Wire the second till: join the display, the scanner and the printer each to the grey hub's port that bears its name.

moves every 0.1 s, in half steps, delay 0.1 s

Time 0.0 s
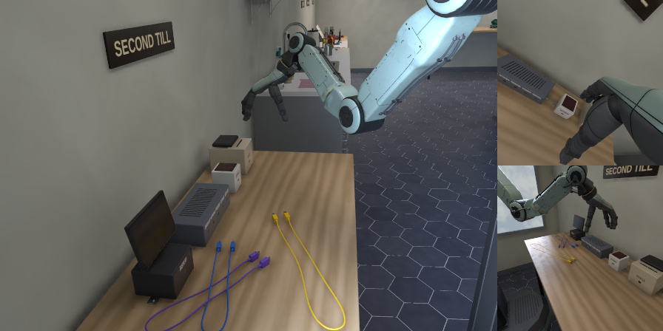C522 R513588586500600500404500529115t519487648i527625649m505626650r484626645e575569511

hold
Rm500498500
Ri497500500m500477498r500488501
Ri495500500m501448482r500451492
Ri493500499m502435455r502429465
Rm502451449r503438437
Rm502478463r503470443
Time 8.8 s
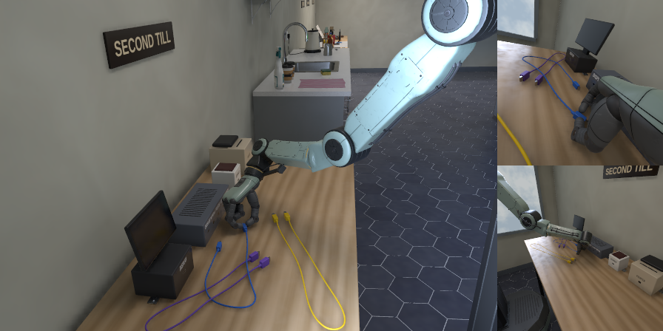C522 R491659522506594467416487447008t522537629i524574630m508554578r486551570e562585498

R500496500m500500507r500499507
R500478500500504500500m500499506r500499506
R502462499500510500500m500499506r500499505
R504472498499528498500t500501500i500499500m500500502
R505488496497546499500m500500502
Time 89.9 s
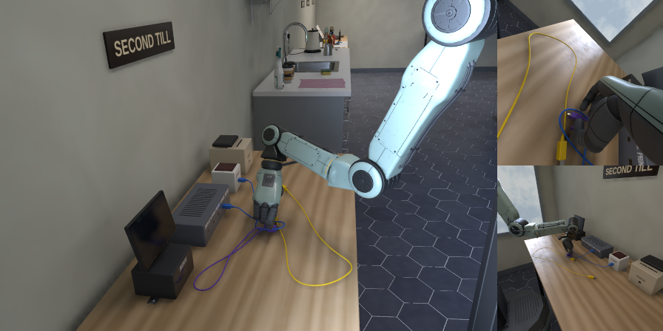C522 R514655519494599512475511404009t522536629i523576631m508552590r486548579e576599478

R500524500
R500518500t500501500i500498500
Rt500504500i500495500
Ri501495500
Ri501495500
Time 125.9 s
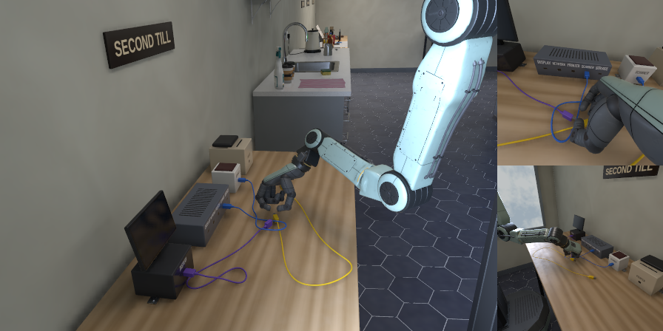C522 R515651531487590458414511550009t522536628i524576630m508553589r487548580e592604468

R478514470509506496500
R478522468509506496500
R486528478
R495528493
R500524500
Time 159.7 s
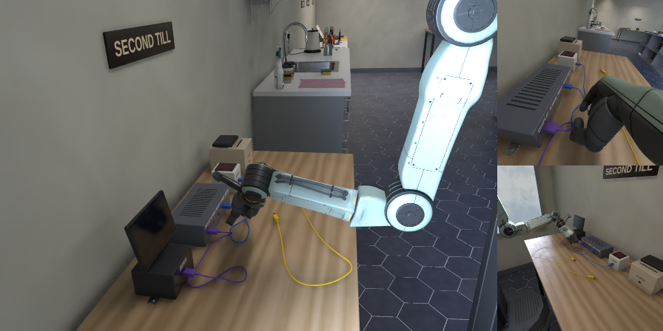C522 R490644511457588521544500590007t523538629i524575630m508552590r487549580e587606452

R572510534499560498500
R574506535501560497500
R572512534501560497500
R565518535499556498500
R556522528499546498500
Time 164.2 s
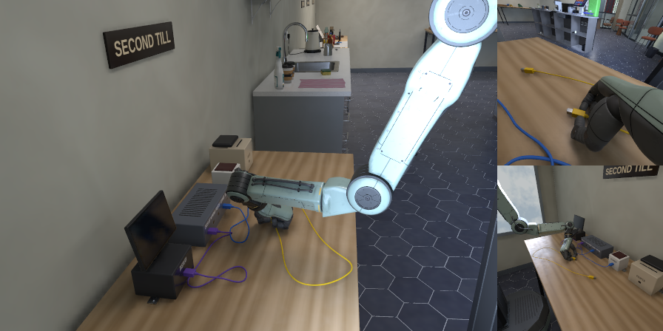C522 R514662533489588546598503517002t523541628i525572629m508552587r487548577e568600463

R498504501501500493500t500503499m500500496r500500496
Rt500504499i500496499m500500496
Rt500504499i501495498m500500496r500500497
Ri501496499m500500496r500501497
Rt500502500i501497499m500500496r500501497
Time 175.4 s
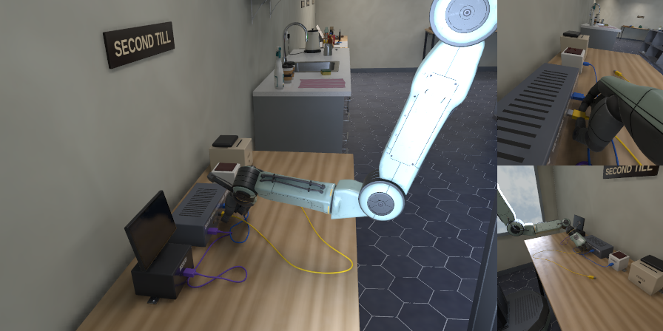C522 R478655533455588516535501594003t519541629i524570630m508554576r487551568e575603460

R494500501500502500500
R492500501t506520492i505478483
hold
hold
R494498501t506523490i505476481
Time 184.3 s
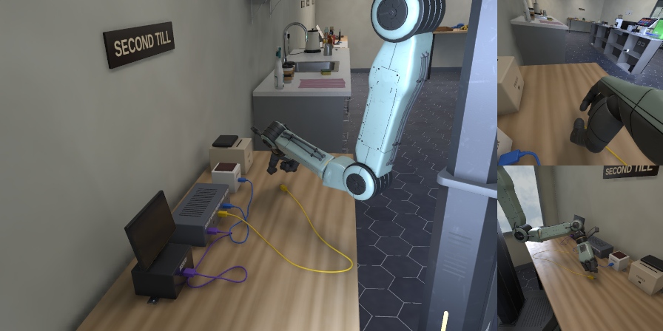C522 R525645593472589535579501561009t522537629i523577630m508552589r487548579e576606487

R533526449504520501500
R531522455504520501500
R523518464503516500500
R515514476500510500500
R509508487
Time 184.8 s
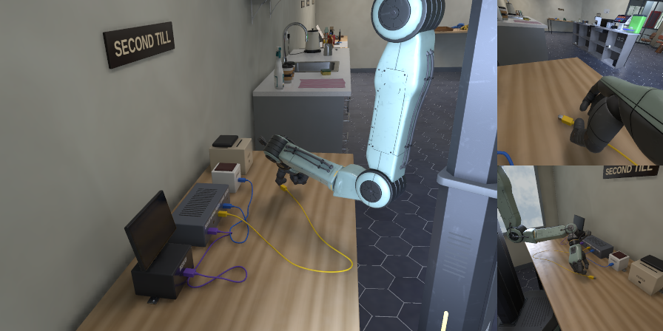C522 R532651582477588541588500548009t522537629i523577630m508552589r487548579e581607480

R504504495500502500500
hold
R500500500
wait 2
R499502507495502506500t500502500i500497500
R498504514491502513500t500504500i500495500
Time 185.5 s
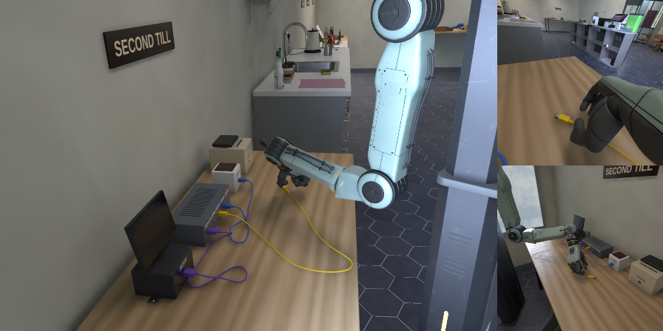C522 R533651581477588541588501547009t522537629i523577630m508552589r487548579e581607480

R499510523490502521500
R498516527488502524500i500497500
R497524531486502525500t500498499i500499499
R495528533488502524500t501504497i501493497m500500498r500500498
R497524521493502515500t500500501i500500501m499500500r500500501
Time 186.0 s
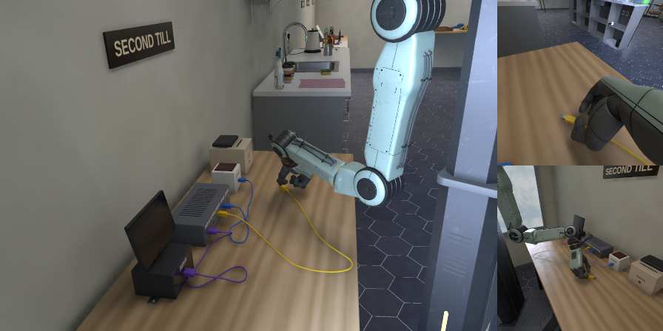C522 R531656588459586532586525544004t522539628i524572630m508552589r487548579e579606484

R500516506t500502499i500498499r500500499
R501512498t500499502i500504502m500500501r500500501
R500510497i500502500
R495510496499500502500t499500502
R491510495497500503500
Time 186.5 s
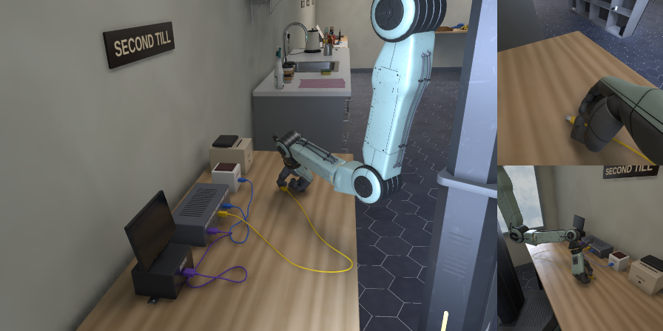C522 R531659590455584531585530543001t524542627i525571630m508552589r487548579e579606485

R490510494
R487510491t497497503
R485512493501500496500t497495504
R487512491502500494500t496494505
R487512491503500490500
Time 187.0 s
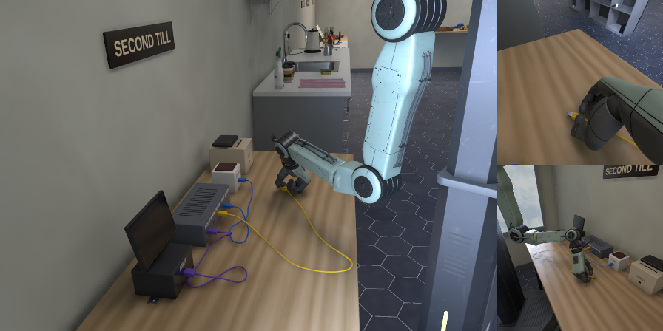C522 R528659589455584531585530543000t524544626i524572630m508552589r487548579e579606485

R488512492505500485500t496494505
R490510494508500481500t497499502
R490506494511500478500t499500500i499501502
R490506494510500479500t499501500
R491502498507500482500t501503498
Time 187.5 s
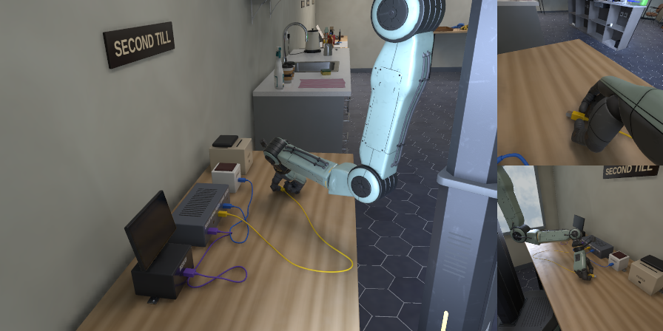C522 R526660587469587537589513544006t520537632i524572631m508552589r487548579e576606486

R496504499506500487500
R500506500505500491500t502503498
R501508498504498493500t502503498i500499500
R500506500502500494500t502503498
R500506500t501503498
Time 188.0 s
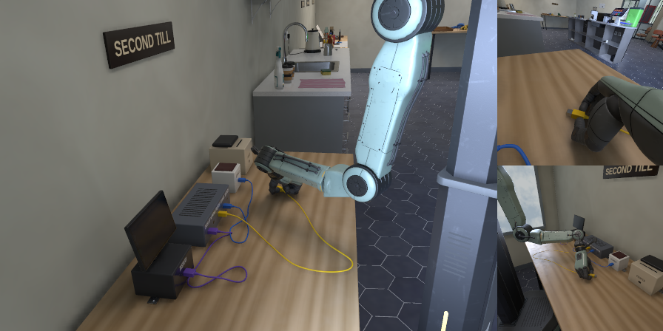C522 R525661587478588542589501545004t522540629i524573631m508552589r487548579e574605487

hold
Rt500503499i500498499
hold
hold
Rt501507497i502492496m500500499r500500499
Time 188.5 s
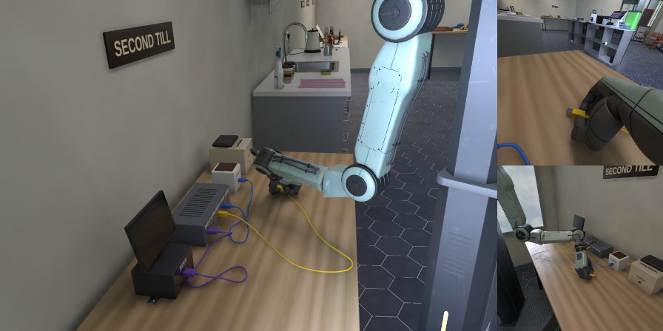C522 R525662587479588542590500545003t522540628i524572631m508552589r487548579e573605487

Rt502515493i503485492m500500496r500500496
Rt502521489i504480488
Rt503521489m500500496r500500496
Ri503482490m500500496r500500497
Rt502521488m500500496r500500497
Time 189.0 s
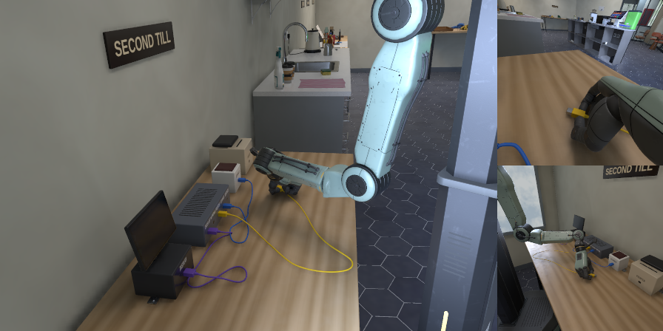C522 R525662587479588542590500545002t523541628i525570630m508552585r487548575e573605487

R502492501m500500496r500501497
R502474501t502521488m500500496r500501497
R497458513501494498500t502518491i501485492m500500496r500501497
R493456533501484498500t502513493i500488494m500500497r500501497
R487460558500474500500t502510495i499492496m500500497r500501497
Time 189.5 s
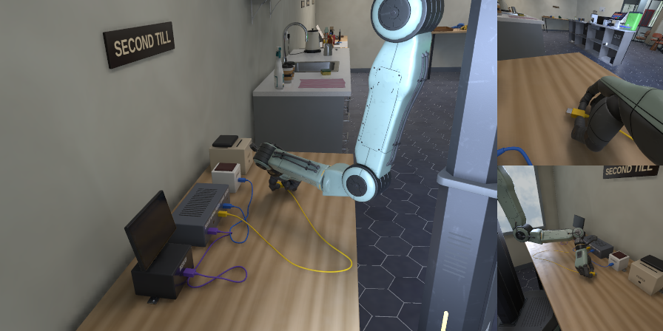C522 R525655589478588541588500548001t522541629i527570630m508553578r487550570e573605488

R483466578500466500500m500501497
R480476591503460500500t502511494i501491496r500501498
R479488595503458500500t502513493i502489495m500501499r500502499
R479496598503458500500t502515492i502487494
R479500598502458501500t502517490i502485492
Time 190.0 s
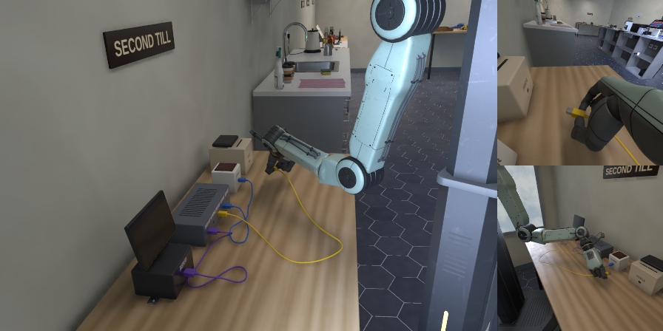C522 R519649612465588531566499575002t523541629i525571630m508554575r487552567e570603500

R479504595502458501500t503519489i503483491
R481512589503460500500t503521487i503481489
R485518576503466500500i504481490
R486516559502474501500
R490512542502482501500
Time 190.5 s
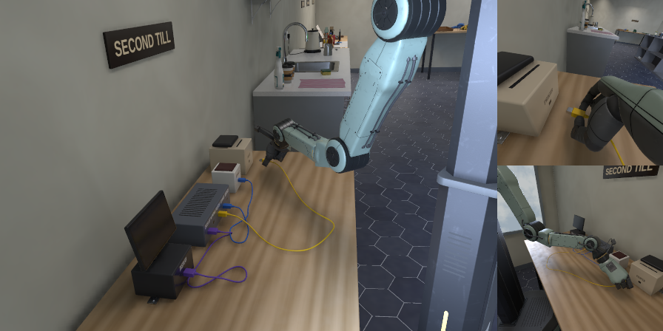C522 R514652636457589517534499594002t523541629i525570630m508554575r487552567e566595519

R495508525502490501500
R498504509502496501500
R500500503t502520489i503483491
R500500500t502516491i503487493m500501499r500500499
Rt501512494i500491496
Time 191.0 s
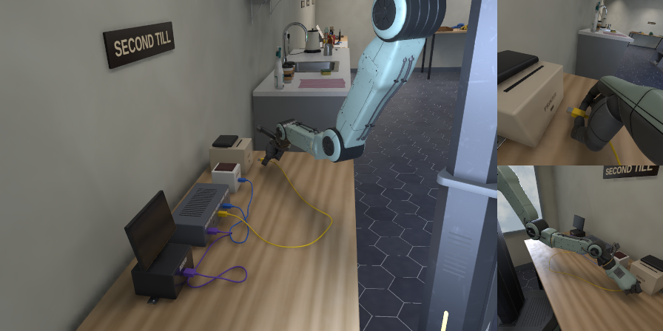C522 R513654640455588515528498596002t523541629i529570630m508554575r487552567e566593523

Rt502510494i496492496
hold
Ri501492496m500500501r500500501
R494500500500502500500
R483502501500506500500
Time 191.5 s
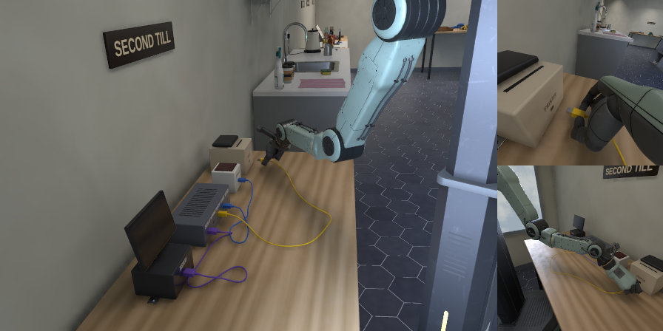C522 R512654640455588515528498596003t523541628i524571630m508555575r487552567e566593523

R476504503500510497500
R473504503500512497500
R478502505500510500500
R486500501500506500500
R493500499
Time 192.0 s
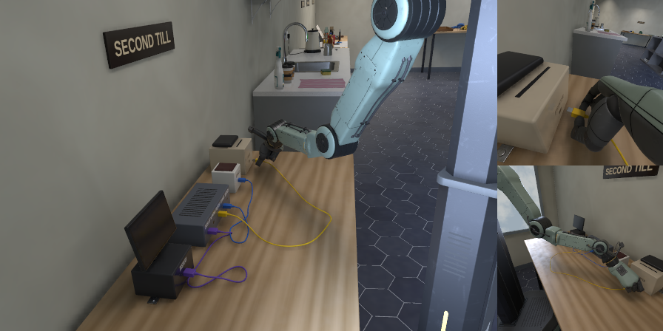C522 R506654642457588519536498593003t523541628i524571630m508555575r487552567e561590525

hold
hold
hold
R500500500501498498500
R500500500503496500500
R499500502503494500500
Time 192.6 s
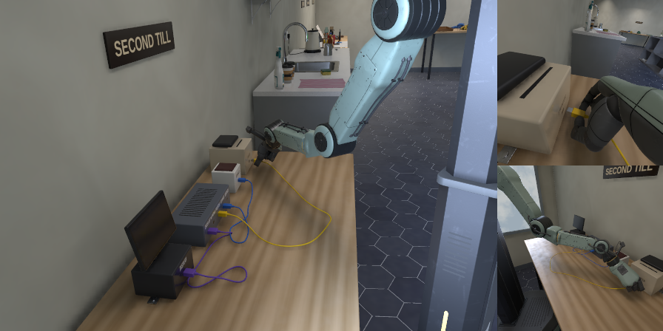C522 R506655641458589519536497593003t523541628i524571630m508555575r487552567e561590525

R499500502503494500500
R500500500503494500500
R500502500501494498500
R500500500500494500500
R499500502502494501500
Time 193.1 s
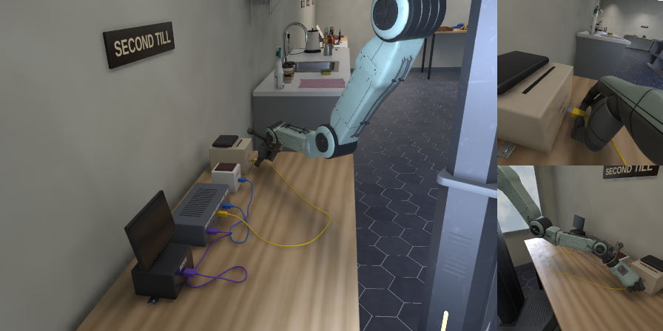C522 R505655642457588518530495595003t523541628i524571630m508555575r487552567e562591525

R500500500503496500500
R498500499503496500500i501493497
R497500500503494500500
hold
R500500500500498500500
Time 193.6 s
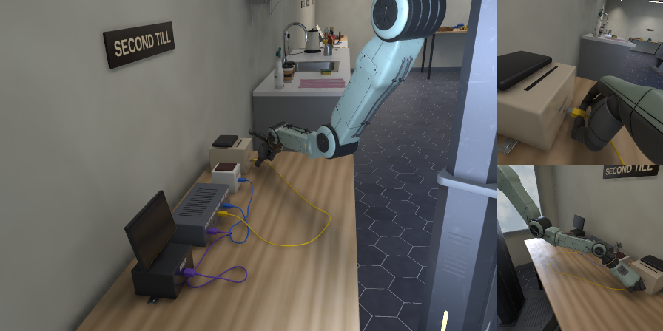C522 R505655642456588518526493596003t523541628i524571630m508555575r487552567e562591525

hold
hold
R497502500
R493504502
R492502503
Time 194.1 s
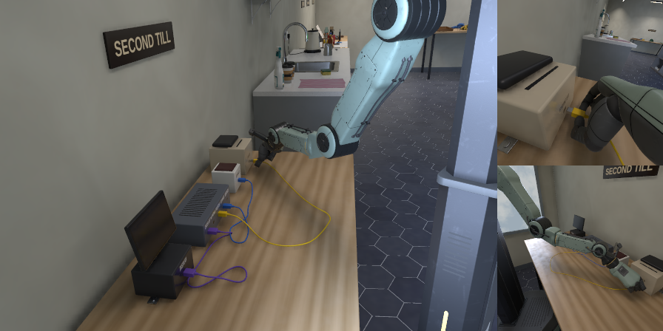C522 R505655642456588518525493597003t523541628i524571630m508555575r487552567e562590526

R493500502
R494500500
R496502502500502500500
R497502503497502500500
R499502502497502500500
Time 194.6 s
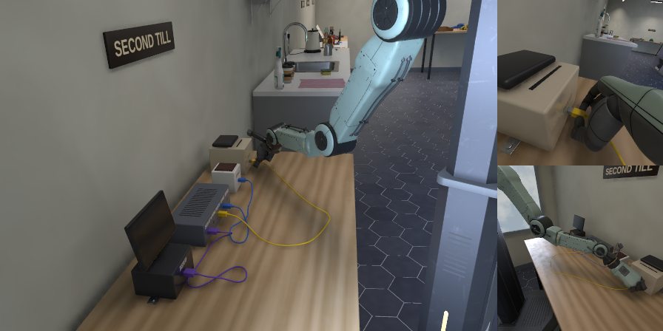C522 R503656642456588518526493596003t523541628i524571630m508555575r487552567e561589527

R499500502497504500500
R496500502494506500500t502513493i502491497
R493498502493506502500t502512493i501492497
R492498501494506500500t503514492i502490496
Rt503516491i502487494
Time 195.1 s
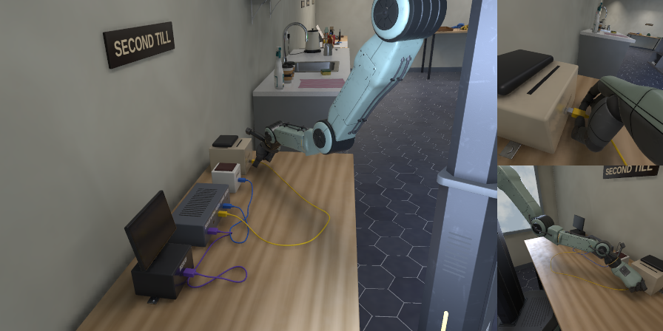C522 R503656643456588516530498595003t522541628i524571630m508555575r487552567e559588528

Rt504518490i503486493
Rt504520489i503484492
Rt504521487i503482490
Ri502481490
hold
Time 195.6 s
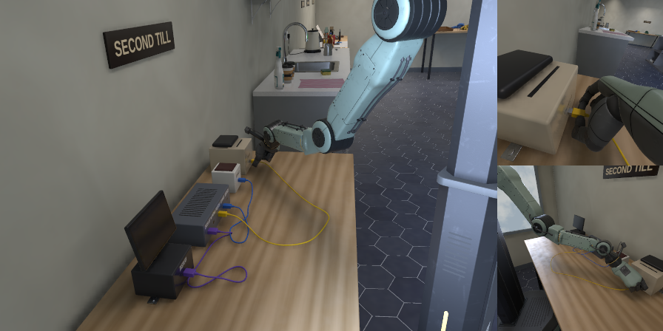C522 R503656643456589516531499595002t522542628i527571631m508555575r487552567e559588529

R497500500500500500500t505521488
hold
Rt506523485i504479488
Rt506526483i505477486
R497500500
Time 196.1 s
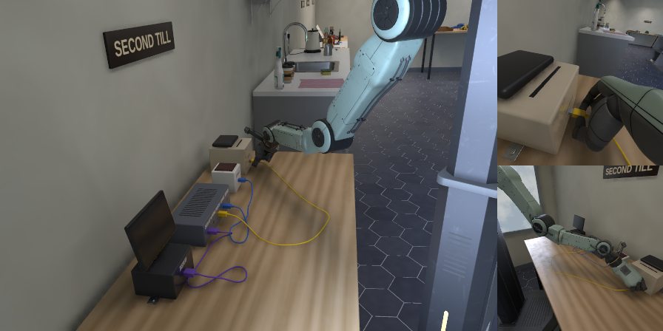C522 R502656643456588516531499595002t521542628i525571631m508555575r487552567e559588529

R494500500497500500500i504476485
R492500501497502500500i505476485
R489498501496504499500
R487498500496504499500
R486498501496502499500
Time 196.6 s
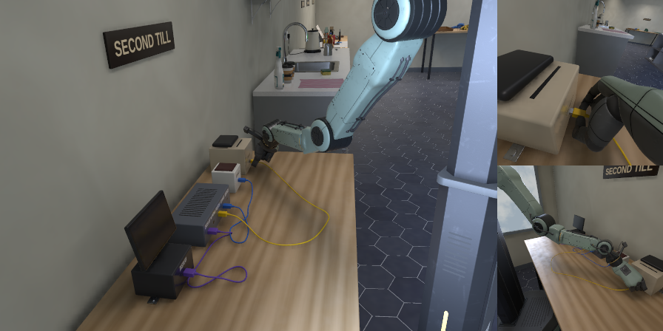C522 R502655643457589514533501594001t521543628i524571631m508555575r487552567e558587530

R484498500496502499500
R483498501497502500500
R483498501497502500500
R483498501
R482498500
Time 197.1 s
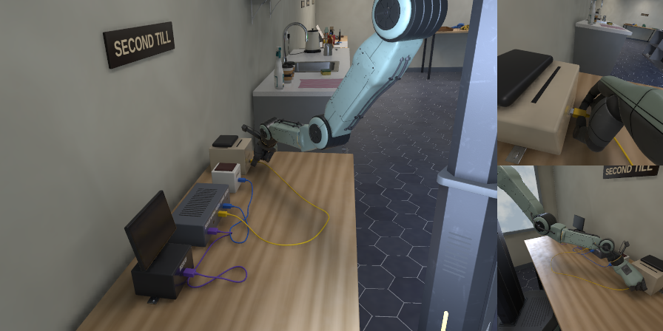C522 R501655642457589513536504593001t520543628i524571631m508555575r487552567e557585531

hold
hold
R480498502
R477498502498500499500t508525483
R477498502t506524485i506475483
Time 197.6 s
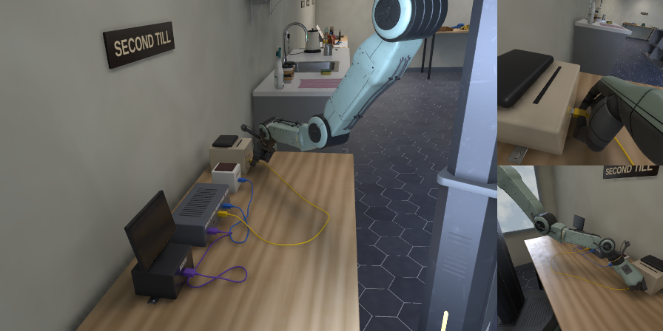C522 R501655642458590512537505593001t520543627i524571631m508555575r487552567e556585532

R475498502
R479498500500498497500
hold
hold
R487498500
R490498499
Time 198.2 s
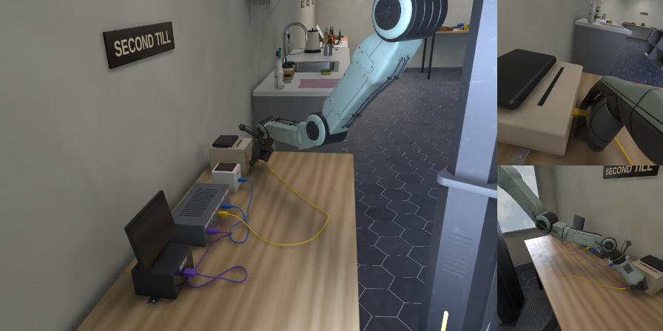C522 R500655643459590512537505593001t519543627i524571630m508555575r487552567e555584532

R494498500
R497498500t505519490i504480489
R496498499500500500500t501507497i501493497
R496498499t500499500i500499500
Ri500501500
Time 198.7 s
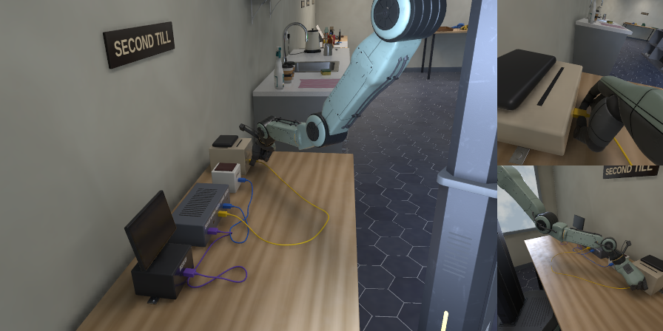C522 R500655643458590512537505593001t519543628i524572631m508555575r487552567e556584532

R498500499
Rt501499499i500501499
Rt501497499i500502499
Rt500495499i499504499
Rt500497500
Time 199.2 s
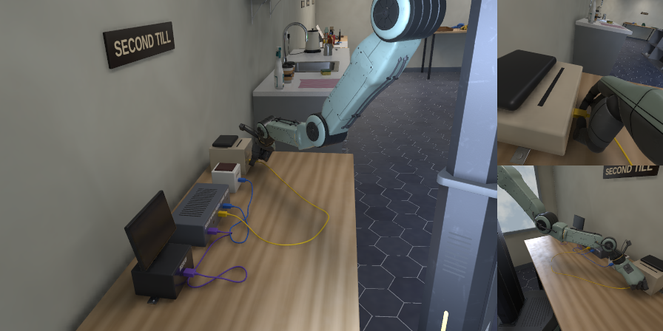C522 R500655643458590512536505593006t519540627i524575630m508555575r487552567e556584532

R500500500t500498501i499501501m500499502r500499502
R498496499t502499501m500498508r500497506
R501480498t502499501i500499500m500498509r500497508
R507462498m500498509r500497508
R522454495t501500501m500500507r500499506
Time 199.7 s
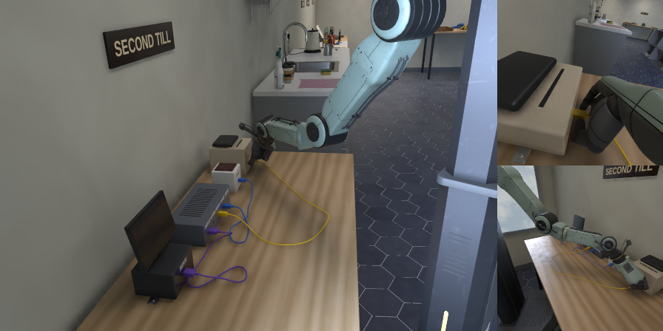C522 R500652643458590512536505593009t521537628i523576631m508552583r487549574e556586531

R540456490t501498501i500502500r500500504
R557456486t501494500i499506500r500500503
R567456483t501498500i500502500m500500501
R571454482t500496500i499504500m500500501
R568454482
